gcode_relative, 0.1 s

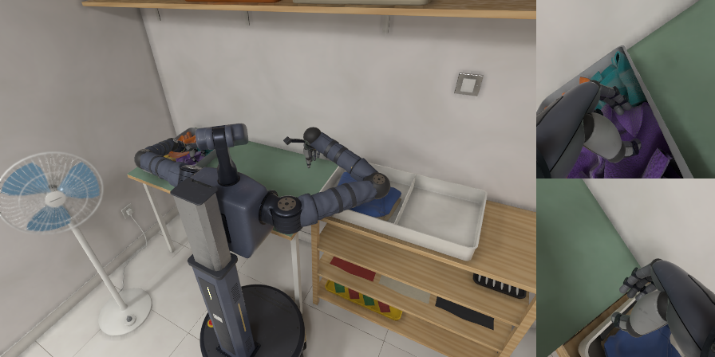R 480 -89 1003, 0 0 -100, 87 49 0, 32, tips 15 24 124, 21 70 125, 4 70 125, -12 71 121, -28 72 109. L 506 657 798, 21 -10 -97, -98 -4 -20, 47, tips 15 -16 124, 23 -78 126, 6 -78 125, -10 -41 66, -21 -39 60. Base. Camera -640 -687 1880, 64 48 -60, 54 -84 -9

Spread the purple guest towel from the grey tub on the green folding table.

T1 G91 G1 X0.0 Y0.0 Z0.0 A0.0 B0.0 C0.0 S31.9
T2 G91 G1 X0.7 Y0.3 Z-0.8 A0.0 B0.0 C0.0 S47.0
